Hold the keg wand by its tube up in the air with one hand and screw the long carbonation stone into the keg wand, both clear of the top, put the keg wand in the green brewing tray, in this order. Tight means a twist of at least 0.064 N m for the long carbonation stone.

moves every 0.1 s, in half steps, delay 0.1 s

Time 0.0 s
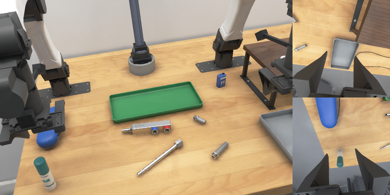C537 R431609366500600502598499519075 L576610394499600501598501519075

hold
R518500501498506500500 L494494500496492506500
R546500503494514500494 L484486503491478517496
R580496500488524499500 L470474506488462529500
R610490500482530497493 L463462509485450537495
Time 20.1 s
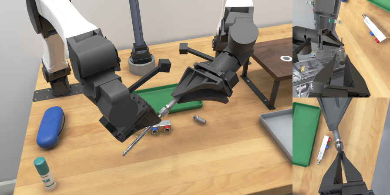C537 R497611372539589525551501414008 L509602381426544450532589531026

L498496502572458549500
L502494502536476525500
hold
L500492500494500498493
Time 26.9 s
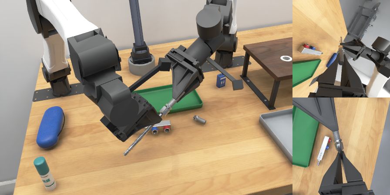C537 R497611372539589525552501415008 L508603380426545451468411468012

L500484500
hold
L500482498496498506514
L498480498528480526500
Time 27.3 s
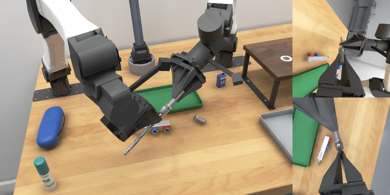C537 R497611372539589525553501415008 L508603381426545451456412485012

L498480496566458549500
L499486492595442565500
L497492492605438571500
L498498496610436572500
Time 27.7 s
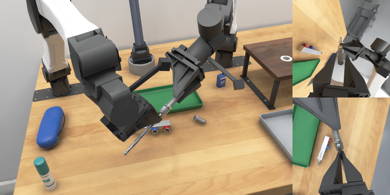C537 R497611372539589525553501415008 L509602381426544450483415450026

L498504500611436572500
L502502500612434574500
L502500498612434574500
L502498498612434574500
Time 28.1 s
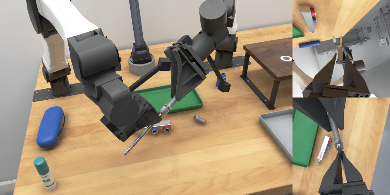C537 R497611372539589525553501415008 L508603380426544450539468414026

L500498498612436574500
L502502500612434574500
L502506500614434574500
L502502498612434574500
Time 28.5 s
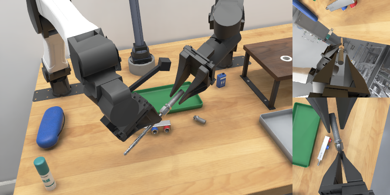C537 R497611372539589525553501415008 L509603381426545450567545441026

L502498496610434576500
L502500498610434576500
L502504502612434576500
L500500506612436576500
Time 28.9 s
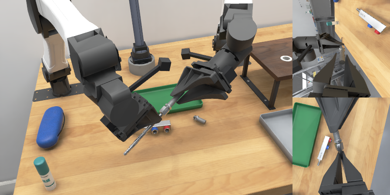C537 R497611372539589525553501415008 L509602380426544450545589511026

L496496506603442571491
L496494506572460551500
L500492504536478527500
L500488504
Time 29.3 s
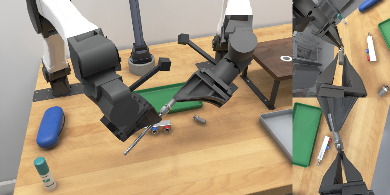C537 R497611372539589525553501415008 L508603381425544451496571570017

L498490504494502500493
L498496500462524477500
L498496496426544451497
L498492494401558435500
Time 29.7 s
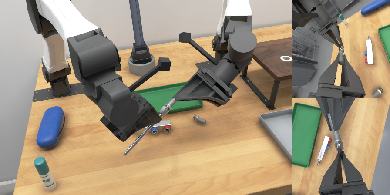C537 R497611372539589525553501415008 L508602381425544450496571570012

L501486490389562428500
L501486490386564426500
L501486490382564426500
L499484490382564426500
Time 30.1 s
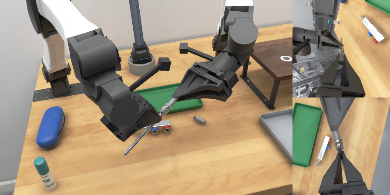C537 R497611372539589525553501415008 L508602382425545451545588512012

L499484490380566424500
L499486492380566424500
L500490494382566426500
L500490494382564426500
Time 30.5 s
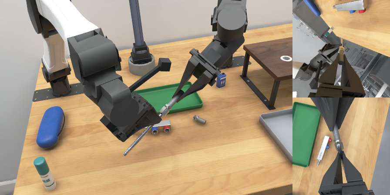C537 R497611372539589525552501415008 L508603381426545451567544440012

L500488496382566426500
L500488496382566426500
L498488498384566426500
L498486498384566426500
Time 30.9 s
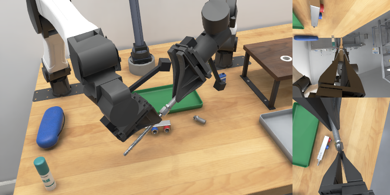C537 R497611372539589525552501415008 L508603381426545451538467413012

L498486498385566428500
L500486498383566428500
L502484500389562434500
L500484502420544454500
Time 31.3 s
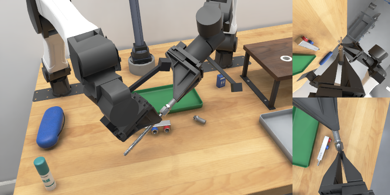C537 R497611372539589525552501415008 L508603380426545451481415451012

L500484502456522477500
hold
hold
L498480498530478526514
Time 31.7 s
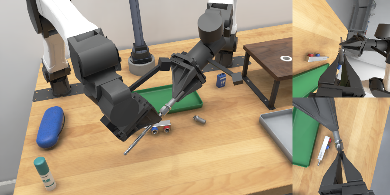C537 R497611372539589525553501415008 L508603381426545451456412486012

L496478496568456551500
L497484492597440567500
L497490492606436573500
L498498496610436572500
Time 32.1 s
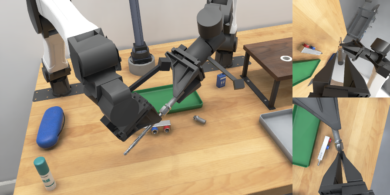C537 R497611372539589525553501415008 L509602381426545450482415450026

L496504498612436574500
L500502498612434574500
L502500498612434574500
L502498498612434576500
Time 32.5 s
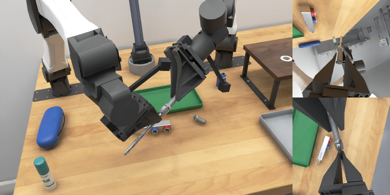C537 R497611372539589525553501415008 L508603380426545450538467414026

L502498498612434574500
L502502500612434574500
L502506502612436574500
L502504500612434576500
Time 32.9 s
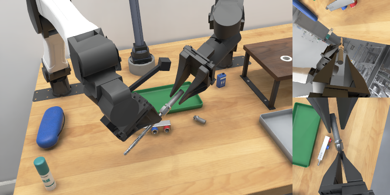C537 R497611372539589525553501415008 L509603381426545450567544441026

L502500498610434576500
L502504500612434576500
L502506502614434576500
L500502502614434576500
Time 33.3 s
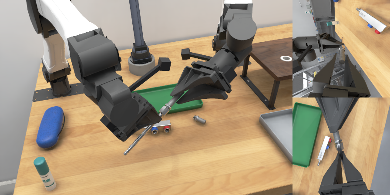C537 R497611372539589525553501415008 L509602381426544449545589510026

L498498502603438571491
L500498502572456549500
L504496502536476525500
L502492502511492509500
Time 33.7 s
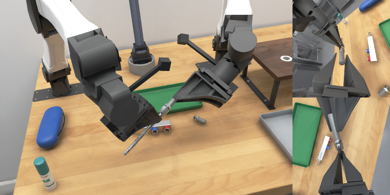C537 R497611372539589525553501415008 L508603381426545450496571570026

hold
L500490502
L500492502492504497493
L498494500462522477500
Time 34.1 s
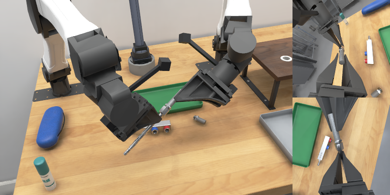C537 R497611372539589525553501415008 L509603381426545450491567574017

L496496496426544451497
L498490496401560435500
L500484494391564430500
L499484492387566428500
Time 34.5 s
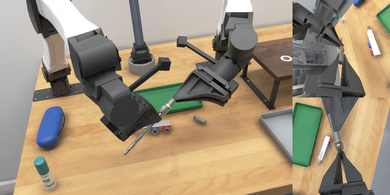C537 R497611373539588526553501415008 L508602381426545450521586546012

L499484492384566426500
L499484492382566426500
L500484494382566426500
L500488494382566426500
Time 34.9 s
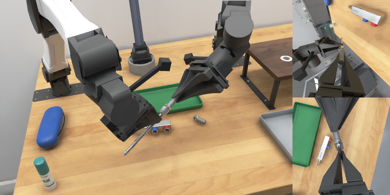C537 R497611372539589525553501415008 L508603381426545451562574473012

L502492496382566424500
L500492496384564426500
L500492498384564426500
L500490498384564426500
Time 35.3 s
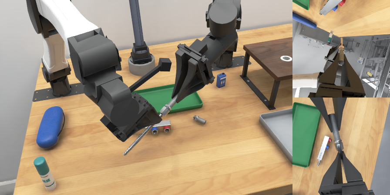C537 R497611372539589525552501415008 L508603381425545450558506418012

L502490498384566426500
L502488498384564426500
L500488498384564426500
L502486498383564428500
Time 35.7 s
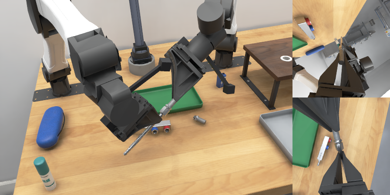C537 R497611372539589525552501415008 L508603381425545451510435425012

L504484498389560434500
L502484500418544454500
hold
L502482498479508493500
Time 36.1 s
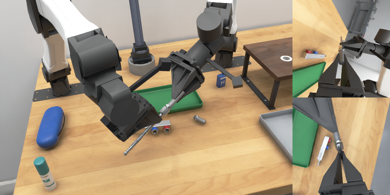C537 R497611372539589525552501415008 L508604381425545451460411480012

hold
hold
L500478496528478526514
L498476494566456549500
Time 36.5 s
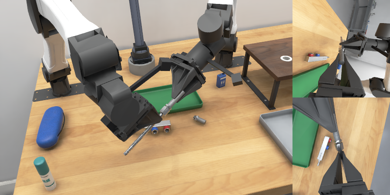C537 R497611372539589525552501415008 L508604381426545451456411485012

L499482492595440567500
L497490492605438571500
L496498496610436572500
L496504498614436574500
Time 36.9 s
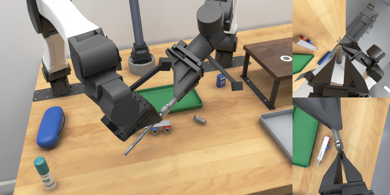C537 R497611372539589525552501415008 L509602380426544450497422437026

L502504500614434574500
L504502498614434574500
L502498498612434574500
L500496498612434574500
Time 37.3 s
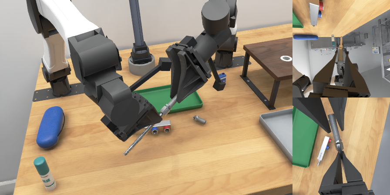C537 R497611372539589525552501415008 L508603380426545450549487414026

L500500500612434574500
L502506500612434576500
L502504498612434576500
L504502498610434576500
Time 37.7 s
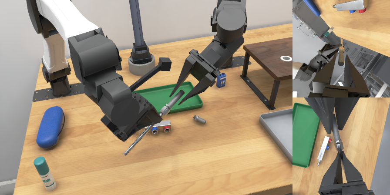C537 R497611372539589525552501415008 L508603381426545450566561456026

L504506502612434574500
L502508504616434576500
L500502502612434574500
L498496502603438571491
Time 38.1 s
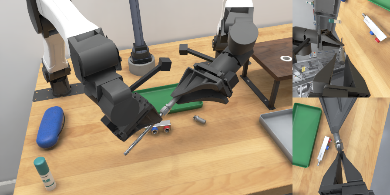C537 R497611372539589525552501415008 L509602380426544450533590530026

L500496502572456551500
hold
hold
L500490502494502498493
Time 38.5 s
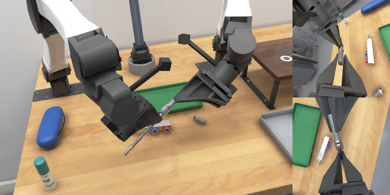C537 R497611372539589525552501415008 L508603381426545450492568573017

L500494500462522475500
L498496498428544451497
L498490496401558435500
L500484494391564430497
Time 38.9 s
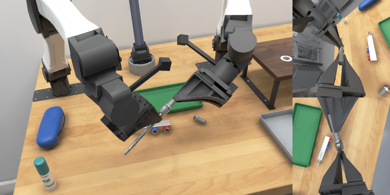C537 R497611372539589525553501415008 L508603381426545450508579560012

L499484492387564428500
L499484492384564426500
L499484492382566426500
L499484492384566426500
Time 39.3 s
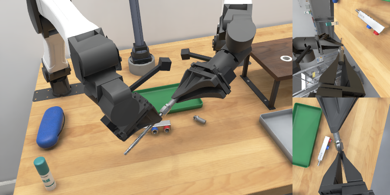C537 R497611372539589525552501415008 L508603381426545451555583492012

L502486494382566426500
L502490496382564426500
L500490496382564426500
L500490496382564426500
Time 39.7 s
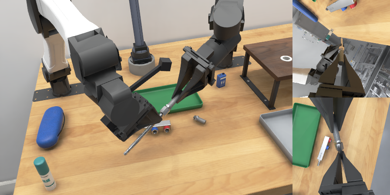C537 R497611372539589525552501415008 L508603381425545451564526427012

L500488498384566426500
L500488498384566426500
L500488498382566426500
L500486498382564426500
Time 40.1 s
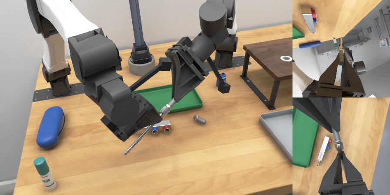C537 R497611372539589525552501415008 L508603381425545451525450417012

L502486498383564428500
L504484498389560432500
L500484500420544452500
L500482500454522477500
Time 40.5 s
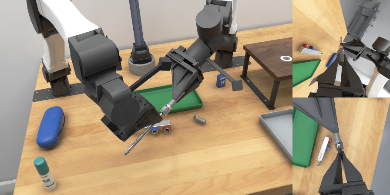C537 R497611372539589525552501415008 L508604380425545451468411467012

hold
hold
L500478496530480526514
L500476496568456549500
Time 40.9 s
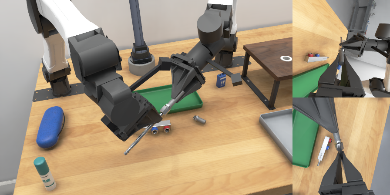C537 R497611372539588525553501415008 L508604380426545451456411486012

L500482494597440567500
L500490494605436571500
L498496496608436572500
L498502496612436574500
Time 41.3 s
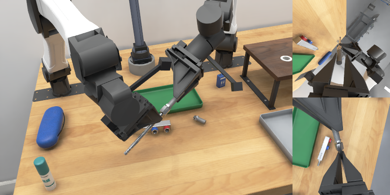C537 R497611372539588525553501415008 L509602380426544450497423437026

L502504498614434574500
L502502498614434574500
L500498500614434574500
L500498498614434576500
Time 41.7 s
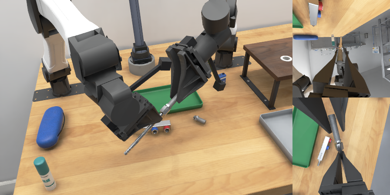C537 R497611372539588525553501415008 L508603380426545450549486414026

L502502500612434574500
L504506502612434574500
L502502498610434574500
L502500498610434574500
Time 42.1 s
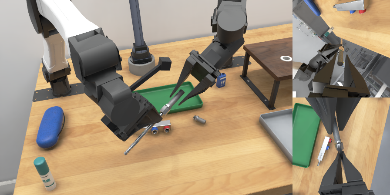C537 R497611372539588525553501415008 L508603381426545451566561457026

L502506502612434574500
L502508504614434576500
L500502502612434576500
L498496502603438571491
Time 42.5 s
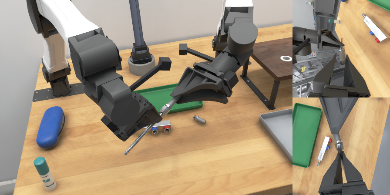C537 R497611372539588525553501415008 L508602381426544450533590530026

L500496502572456549500
L502494502536476527500
hold
L502490500492502499493
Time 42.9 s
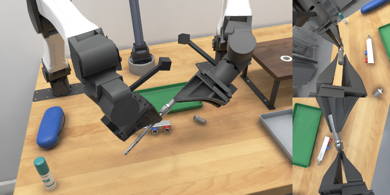C537 R497611372539588525553501415008 L508603381426545450492567573017

L500494500462522475500
L496496496426544451497
L498490496401560435500
L500484494391564430497
